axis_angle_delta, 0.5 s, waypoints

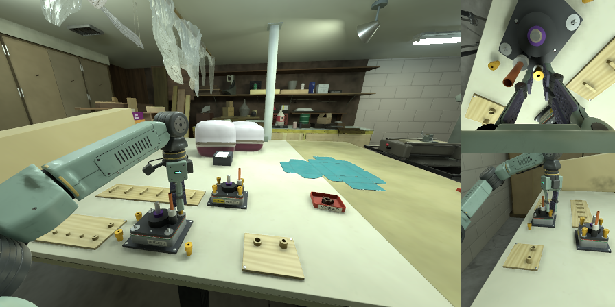R 696 -43 90, 0 0 -100, 100 6 0, 18. Base. Camera 243 -35 377, 89 -36 -28, -37 -93 0

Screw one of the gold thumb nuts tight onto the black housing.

position: 0.0 0.1 0.1; rotation: 0.00 0.00 -1.00 59.9; gripper: 1.2
base: 0.0 0.0 0.0
